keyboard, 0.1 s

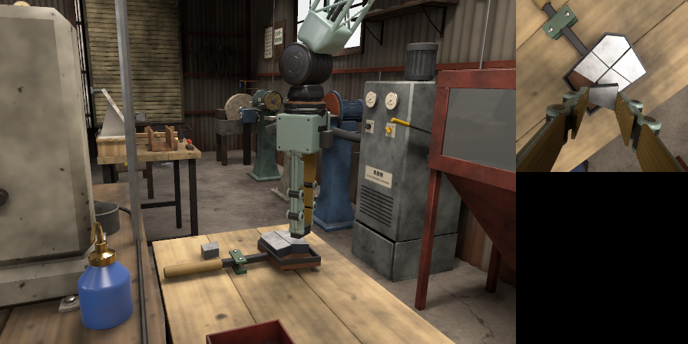R 101 303 807, 1 100 0, 47 -1 88, 44. Base. Camera 413, 0 23 97, 100 -1 0

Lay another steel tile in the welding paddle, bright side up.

> a6 f1 s8 e7 x12
